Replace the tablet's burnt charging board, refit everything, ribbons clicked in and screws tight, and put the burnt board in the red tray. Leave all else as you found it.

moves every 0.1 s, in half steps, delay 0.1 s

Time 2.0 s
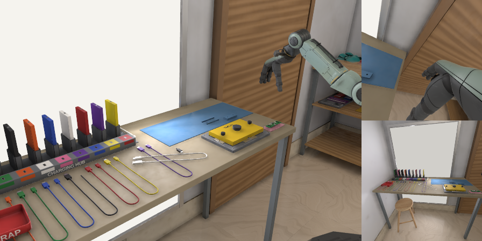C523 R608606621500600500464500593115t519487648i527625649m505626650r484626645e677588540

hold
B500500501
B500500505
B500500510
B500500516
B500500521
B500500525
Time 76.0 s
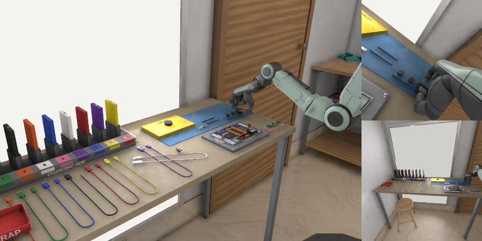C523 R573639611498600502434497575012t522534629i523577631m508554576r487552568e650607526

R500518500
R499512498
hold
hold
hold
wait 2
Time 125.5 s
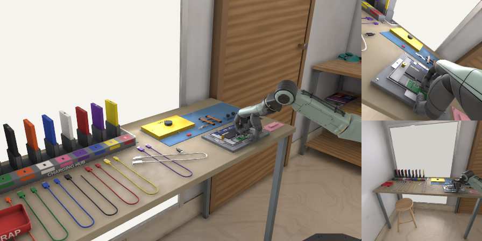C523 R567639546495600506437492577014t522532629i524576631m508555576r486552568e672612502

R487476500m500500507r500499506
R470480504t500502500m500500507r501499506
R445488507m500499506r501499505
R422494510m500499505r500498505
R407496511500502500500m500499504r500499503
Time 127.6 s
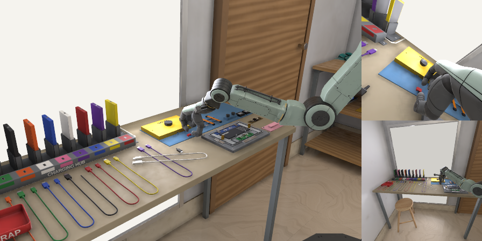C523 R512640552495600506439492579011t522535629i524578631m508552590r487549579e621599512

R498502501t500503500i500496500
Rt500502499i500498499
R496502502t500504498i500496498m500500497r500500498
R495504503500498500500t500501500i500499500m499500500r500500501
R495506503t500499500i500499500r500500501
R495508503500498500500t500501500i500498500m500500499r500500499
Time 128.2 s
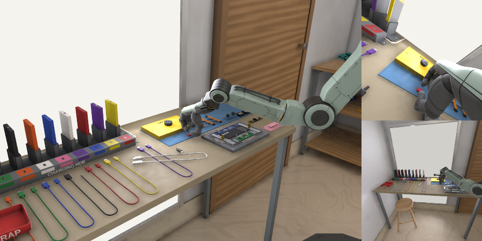C523 R511641553495600506438492578006t522538628i524574630m508552588r487549579e620599512

R496508502t500501500i500500501m500500501r500499500
R498506501t500501500i500499500m500501500r500500499
Ri500501500m500501501r500500501
Rm500500501
Rm500500501
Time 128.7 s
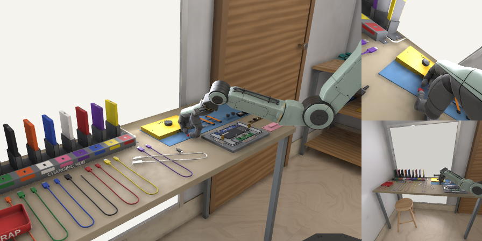C523 R510643553495600506437492578006t522539628i524574630m508553589r487548579e620599512

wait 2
Rt500503500i500497500
Rt500504500i500495500
hold
Rt500503500i501495500
Ri501495500
Rt500502500i501495500
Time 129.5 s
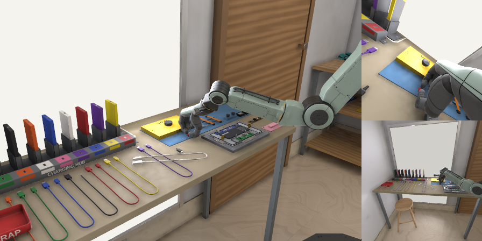C523 R510643553495600506437492578000t522543628i524569631m508552590r487548580e620599512

Rt500499500i500498500
Rt500501499i500498498m500500499
Rt500503498i500497497m500500497r500500497
Rt501505498i501495497m500500496r500500496
Rm500500496
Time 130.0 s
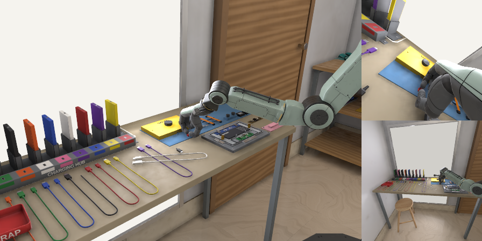C523 R510643553495600506437492578000t522543628i525567630m508552589r487548580e620599512

Rt501506498m500500496r500500497
R499496498m500500496r500500497
R499490498m500500496r500500497
R502484499m500500496r500501497
R509476500m500500496r500501497
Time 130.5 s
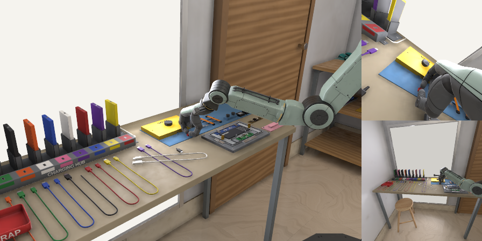C523 R510642553495600506437492578000t522543629i525567631m508553582r487548573e620599512

R528472497
R553472494m500501497r500501497
R578476490
R596482485
R606492484r500502499
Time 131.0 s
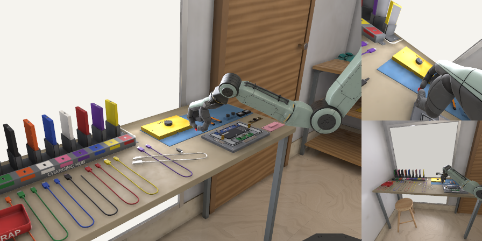C523 R521634552494600506437492578000t522543629i525567631m508554576r487550569e628603511

R608498484499502498500
R608502484
R609502485
R605504485
R594506486499502498500
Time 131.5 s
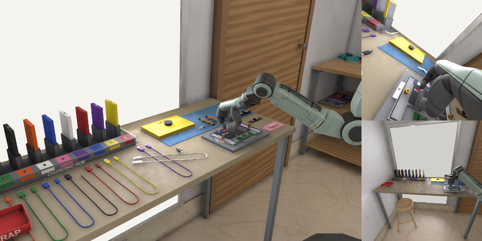C523 R551633547494600506438492578000t522543629i525567631m508554576r487552568e655611506

R573510490
R546514494
R523516497
R508514498
R502510499
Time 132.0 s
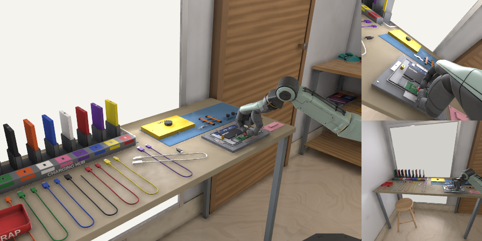C523 R568636545494600506439492579000t522543629i525567631m508554576r487552568e672612502

hold
hold
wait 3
R500502500
R500504500
R500506500500498500500
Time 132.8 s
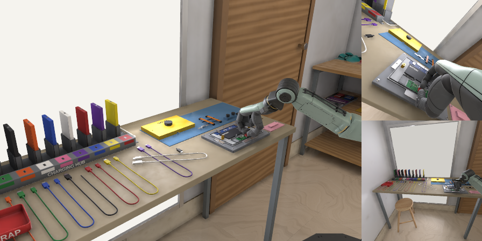C523 R568637545495600506439492579000t522543629i525567631m508554576r487552568e672612502

R500506500
R500506500
hold
R500504500
hold
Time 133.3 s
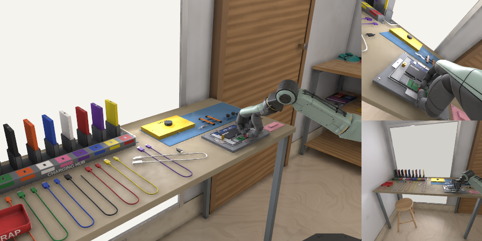C523 R568638545495600506438492578000t522543629i525567631m508554576r487552568e673612502

R503504501
hold
hold
hold
hold
hold
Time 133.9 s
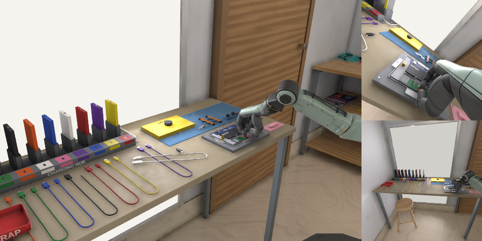C523 R569639545495600506438492578000t522543629i525567630m508554576r487552568e673612502

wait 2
Rt500504498i500497499
Rt500501500i500499500
Rt500499500i500501500
hold
Rt500498500i500502500
hold
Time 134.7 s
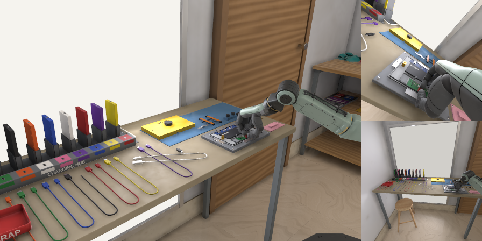C523 R569639545495600506438492578000t522542629i525567630m508554576r487552568e673612502

Rt500497500i499505501
Rt500498500i499505501
Rt500499500i499505501
hold
hold
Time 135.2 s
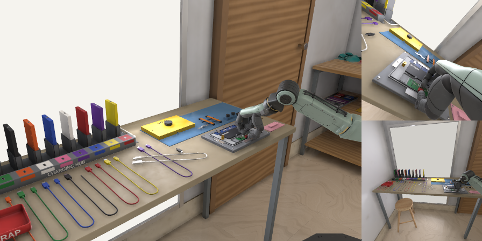C523 R569639545495600506438492578004t522539629i524571630m508554576r487552568e673612502

R500496500t500499500i500503501
R500492500
R500486500m500499503r500499503
R500480500m500500507r500499506
R496480504500496500500i499499500m500500507r500499506
R492482511500490500500m500500507r500499506
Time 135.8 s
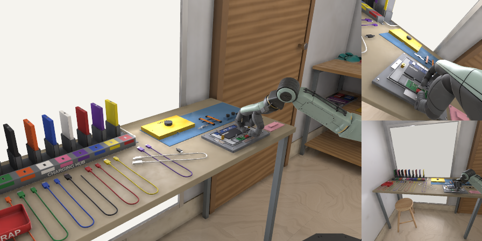C523 R569636545495600506438492578006t522538629i524575631m508553580r487551571e672612502

R485490519499480498500m500499506r500498505
R475496526499472498500r500498505
R471498532500468500500m500500503
R471498535500464500500
R469500536500462500500
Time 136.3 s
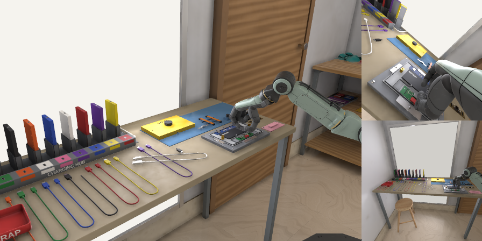C523 R564633550495600504423493564006t522538629i524574631m508552588r487548579e666612504

R469500536501464502500
R470500533500464500500
R470500533500464500500
R469498536500462500500
R469498536500462500500
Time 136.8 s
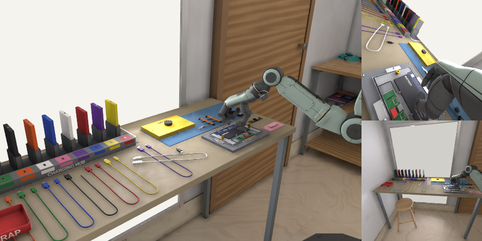C523 R555633560494600502406494532006t522538629i524574631m508552589r487548580e655611511

R469500536500464500500
R468500534500464500500
R468498534502464499500
R469500536502464499500
R471500535500462500500
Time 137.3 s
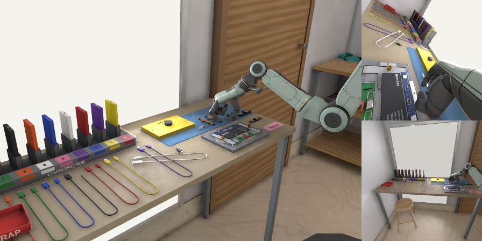C523 R546633570495600500400495497006t522538629i524574631m508552589r487548580e642606525

R471498535500464500500
R468498534499464498500
R468500534499464498500
R468500534500464500500
R470502533500464500500
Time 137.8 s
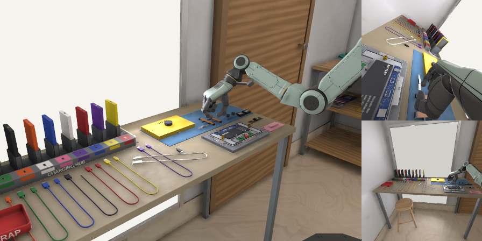C523 R537633580496600498408496461006t522538629i524574631m508552589r487548580e628595541

R473508531500468500500
R477516525500474500500
R486520516502482499500
R493522508502492499500
R497520504501498502500
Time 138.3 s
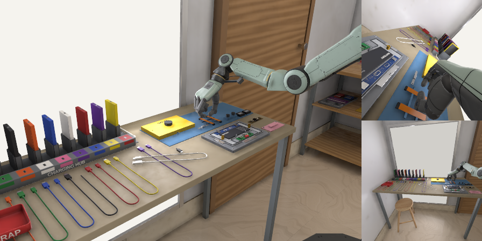C523 R530637587497600497422496437006t522538629i524574631m508552589r487548580e615581553

R500516500
R502510499500500500500
hold
hold
hold
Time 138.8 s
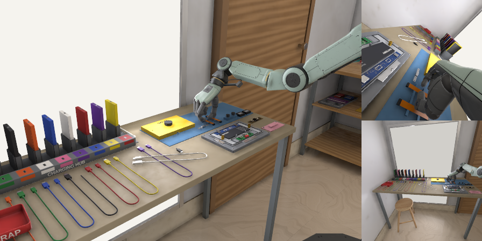C523 R530640587497600497423496436006t522538629i524574631m508552589r487548580e615580554

hold
R500502500
R498506501
R498510501
R500510500
R500506500
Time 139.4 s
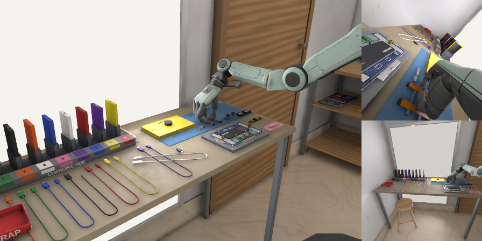C523 R530642587497600497423496436006t522538629i524574631m508552589r487548580e614579554

R500504500
hold
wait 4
Rt500503500i500496500
Rt500505500i501495500
Ri501494500
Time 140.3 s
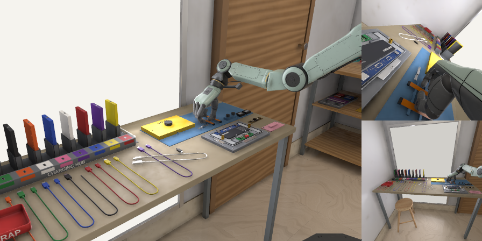C523 R530643587497600497423496436005t522539629i524573631m508552589r487548580e614579554

Rt500504500i501494500
Rt500499500i500497500
Rt500501499i500498498r500500499
Rt501502498i501497497m500500497r500500497
Rt501505498i501496498m500500496r500500496
